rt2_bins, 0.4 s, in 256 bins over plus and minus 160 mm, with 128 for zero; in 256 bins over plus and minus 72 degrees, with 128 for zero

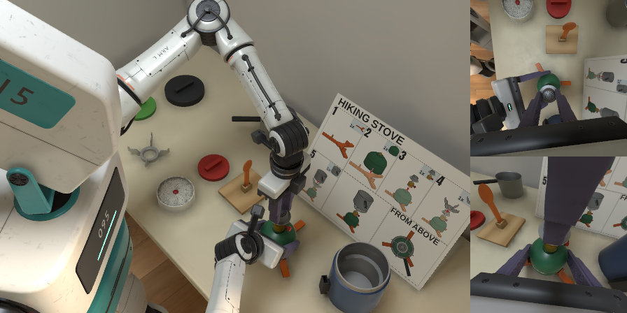R 435 260 842, 33 64 -70, 89 -46 0, 89. L 434 260 948, 0 0 -100, 51 86 0, 34. Base. Camera 443 -428 1976, -11 63 -77, 99 16 0

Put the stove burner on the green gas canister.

0 128 128 128 128 128 128 104 128 128 128 128 128 128 158 128 128 128
